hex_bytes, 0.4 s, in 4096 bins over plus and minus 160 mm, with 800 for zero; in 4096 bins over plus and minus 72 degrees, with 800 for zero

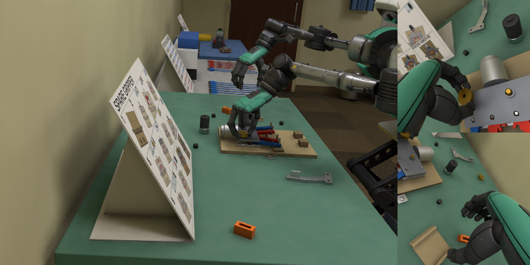R 199 318 1389, 0 100 1, -87 1 -50, 67, tips 15 6 125, 21 88 126, 4 88 126, -12 88 122, -28 90 109. L 154 394 1091, 1 100 0, 97 -1 25, 22, tips 16 -29 124, 23 -66 125, 6 -67 125, -10 -40 61, -21 -40 55. Base. Camera 446, 2 35 94, 100 -5 0

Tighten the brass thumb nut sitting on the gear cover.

8008008008008008004F98008008008008008008008008008008008008008008007F880E8028017FDCD6EE28027D27F380180C7FF80481B7FA8017FA7DB7F87F37DD800800800
